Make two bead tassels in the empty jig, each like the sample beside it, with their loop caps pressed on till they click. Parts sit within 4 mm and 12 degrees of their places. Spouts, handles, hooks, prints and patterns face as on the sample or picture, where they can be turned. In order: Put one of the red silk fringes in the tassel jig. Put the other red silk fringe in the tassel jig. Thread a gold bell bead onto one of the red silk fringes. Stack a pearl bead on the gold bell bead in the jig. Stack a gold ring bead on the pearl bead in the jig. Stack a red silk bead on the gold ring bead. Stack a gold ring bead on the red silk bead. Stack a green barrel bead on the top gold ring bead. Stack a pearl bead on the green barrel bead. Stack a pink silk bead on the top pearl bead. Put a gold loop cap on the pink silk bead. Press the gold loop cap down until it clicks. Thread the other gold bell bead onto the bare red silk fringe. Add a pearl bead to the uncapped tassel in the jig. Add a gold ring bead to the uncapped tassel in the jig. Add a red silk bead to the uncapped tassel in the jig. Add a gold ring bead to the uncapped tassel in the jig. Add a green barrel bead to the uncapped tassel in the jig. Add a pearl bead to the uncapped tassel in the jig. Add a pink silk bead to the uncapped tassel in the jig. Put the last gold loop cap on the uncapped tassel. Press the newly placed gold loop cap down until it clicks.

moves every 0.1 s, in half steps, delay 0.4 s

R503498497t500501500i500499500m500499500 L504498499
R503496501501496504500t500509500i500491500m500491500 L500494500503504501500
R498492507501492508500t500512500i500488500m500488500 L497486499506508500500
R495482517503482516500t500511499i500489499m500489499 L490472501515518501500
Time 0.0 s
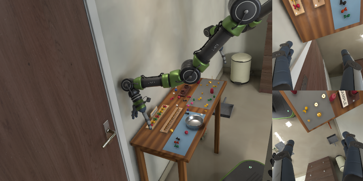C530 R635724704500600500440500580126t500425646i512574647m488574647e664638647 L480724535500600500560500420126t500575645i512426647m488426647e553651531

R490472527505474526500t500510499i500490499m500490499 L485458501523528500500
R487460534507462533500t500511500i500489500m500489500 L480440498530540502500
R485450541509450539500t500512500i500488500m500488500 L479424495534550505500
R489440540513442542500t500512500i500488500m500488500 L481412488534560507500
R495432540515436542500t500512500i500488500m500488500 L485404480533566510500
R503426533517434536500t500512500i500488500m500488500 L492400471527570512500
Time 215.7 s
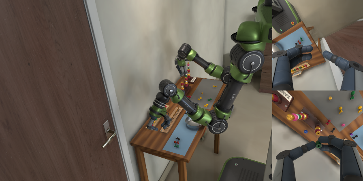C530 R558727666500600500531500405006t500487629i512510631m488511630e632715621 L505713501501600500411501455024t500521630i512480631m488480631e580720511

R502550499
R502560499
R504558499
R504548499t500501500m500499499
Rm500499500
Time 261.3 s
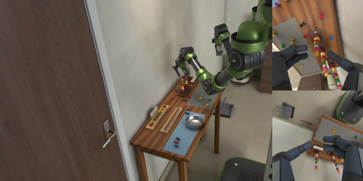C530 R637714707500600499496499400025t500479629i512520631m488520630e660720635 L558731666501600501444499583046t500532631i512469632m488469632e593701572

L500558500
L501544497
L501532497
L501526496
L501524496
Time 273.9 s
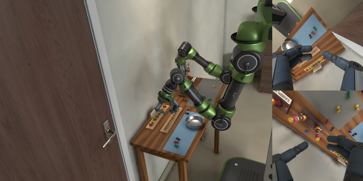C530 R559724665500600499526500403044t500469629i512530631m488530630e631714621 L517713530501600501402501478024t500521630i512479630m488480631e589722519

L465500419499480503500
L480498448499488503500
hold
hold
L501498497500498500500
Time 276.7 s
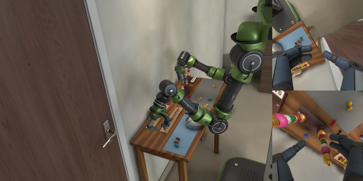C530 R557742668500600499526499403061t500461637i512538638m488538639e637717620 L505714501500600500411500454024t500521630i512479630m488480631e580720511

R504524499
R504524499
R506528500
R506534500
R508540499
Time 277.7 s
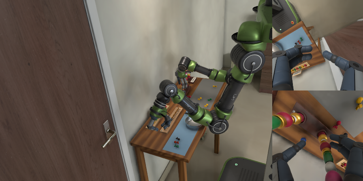C530 R557753668499600499526500403061t500461637i512538638m488538639e639718619 L505714501500600500411500454024t500521630i512479630m488480631e580720511

R508528497
R506514498
R504502499
R504490499
R502480499
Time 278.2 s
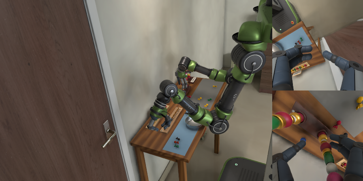C530 R557753668499600498526499403061t500461637i512538638m488538639e639718619 L505714501500600501411500454024t500521630i512479630m488480631e580720511

R502472499
R502464499
R504470499
R503476501
R501484502
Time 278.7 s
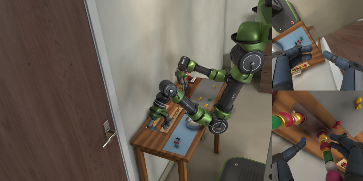C530 R557752669500600498526498403061t500461637i512538638m488538639e639718619 L505714502500600500411500454024t500521630i512479630m488480631e580720511

hold
hold
hold
hold
R503484497t500509492i500491492m500492492
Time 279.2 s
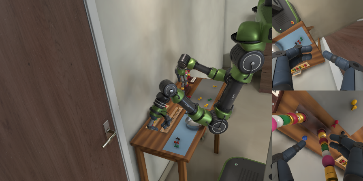C530 R557747669500600500526500403061t500461637i512538638m488538639e638718619 L505713501500600500411500454024t500521630i512479630m488480631e580720511

R504466492t500512492i500488492m500488492
R504440488t500511494i500489494m500489494
R505424483t500509498i500491498m500491498
R505422483m500494499
R505432483t500505500i500495500m500494500
R505456490t500502499i500499499m500498499
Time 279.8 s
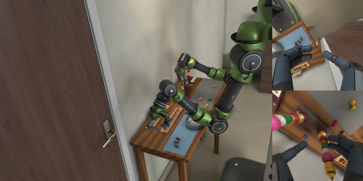C530 R557746668500600499526500403050t500466633i512532634m488533635e637717620 L505714501500600500411500454024t500521630i512479630m488480631e580720511

R504476494t500505498i500496499m500496499
Rt500502499i500499500m500498499
Rt500505498i500496499m500496499
Rt500501500i500499500m500499500
Rt500499502i500500501m500500501
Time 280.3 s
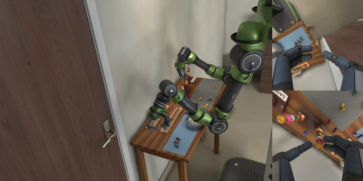C530 R558733666499600500526500403027t500478630i512521631m488521631e634716620 L505714501500600500411500454024t500521630i512479630m488480631e580720511

Rt500498502i500501501
hold
R503498501t500504500i500496500m500496500
Rt500505500i500495500m500495500
Rt500505500i500495500m500495500
Rt500505500i500495500m500495500
Rt500505500i500495500m500495500
Rt500505500i500495500m500495500
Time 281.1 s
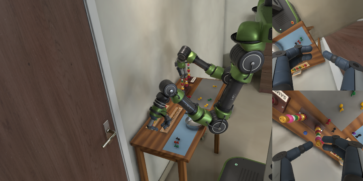C530 R558731665500600500526500403020t500481630i512518631m488518631e634716620 L505714501500600500411500454024t500521630i512479630m488480631e580720511

Rt500505500i500495500m500495500
Rt500499500i500500499m500495500
Rt500501499i500499499m500499499
Rt500503498i500498499
hold
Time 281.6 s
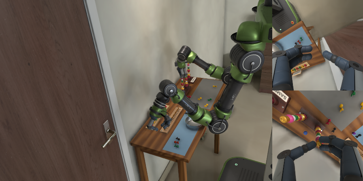C530 R558731665500600500526500403005t500489630i512511631m488510631e633716620 L505714501500600500411500454024t500521630i512479630m488480631e580720511

R503494501
R503488501t500502499
R502482499
R502476499
R503472497
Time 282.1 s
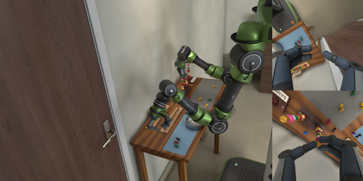C530 R558731665500600500526500403003t500490630i512511631m488509631e633716620 L505714501500600500411500454024t500521630i512479630m488480631e580720511

R502468495
R502466493
R499468492
R500476494
hold
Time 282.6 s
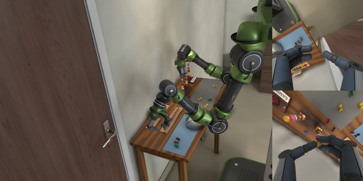C530 R558728665500600500526500403003t500490630i512511631m488509631e632715621 L505714501500600500411500454024t500521630i512479630m488480631e580720511

hold
hold
hold
R504508505
R505518507
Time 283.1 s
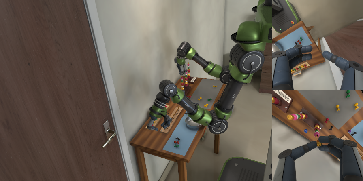C530 R557723664500600500526500403003t500490630i512511631m488509631e630714621 L505714501500600500411500454024t500521630i512479630m488480631e580720511

R506526511
R506528511
R505524509
R504518505
R503514501i500497498
R502512499
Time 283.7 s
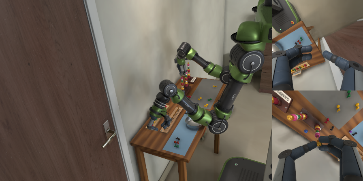C530 R558725665500600500526500403003t500490630i512511631m488509631e631714621 L505714501500600500411500454024t500521630i512479630m488480631e580720511

R502514499
R502516499i500498499
Rt500501500i500499500
Rt500499500i500501500m500501500
Rt500498500i500502500m500503500
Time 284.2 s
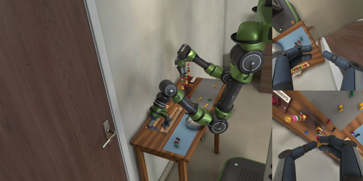C530 R558729666500600500526500403003t500490630i512511631m488509631e633715621 L505714501500600500411500454024t500521630i512479630m488480631e580720511

Rt500496500i500504500m500504500
Rt500495500i500505500m500505500
Rt500488500i500511500m500512500
Rt500484500i500515500m500516500
hold
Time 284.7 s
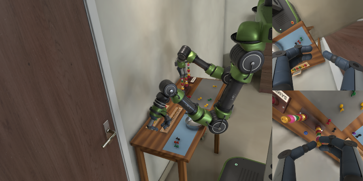C530 R558731666500600500526500403005t500489630i512512631m488510631e633716620 L505714501500600500411500454024t500521630i512479630m488480631e580720511

Rm500508500
hold
hold
hold
hold
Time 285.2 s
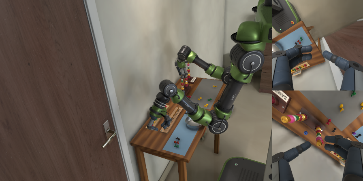C530 R558731666500600500526500403036t500473630i512526631m488526631e633716620 L505714501500600500411500454024t500521630i512479630m488480631e580720511

R502518506t500492506i500507506m500508506
R502536512t500491508i500509508m500509508
R500558517i500507506
R500570517
R500576513
R503574508
R503562503
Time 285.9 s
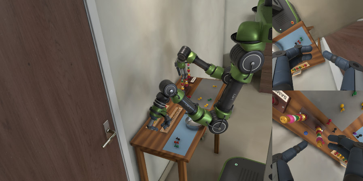C530 R558733666500600499526500403054t500464635i512535636m488535636e634716620 L505714501500600500411500454024t500521630i512479630m488480631e580720511

R503546501
R502534499
R502528499
R504524499
R504524499
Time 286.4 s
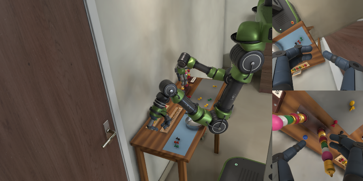C530 R557746669500600499526499403060t500461638i512538639m488538639e638718620 L505714501500600500411500454024t500521630i512479630m488480631e580720511

R506524498
R506530498
R508534499
R508542499
R508548499
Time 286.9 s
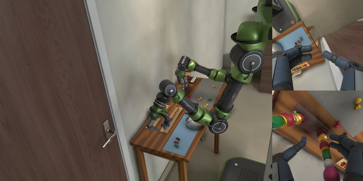C530 R557752668499600500526500403060t500461638i512538639m488538639e639718619 L505714501500600500411500454024t500521630i512479630m488480631e580720511

R509552497
hold
hold
R510540499
R506530500
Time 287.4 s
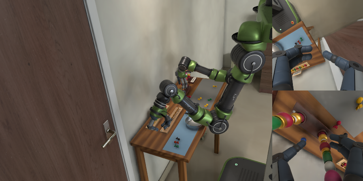C530 R557753668498600499526500403060t500461638i512538639m488538639e639718619 L505714501500600501411500454024t500521630i512479630m488480631e580720511

R504518501
R504506501
R504494499
R502484499
R502476499
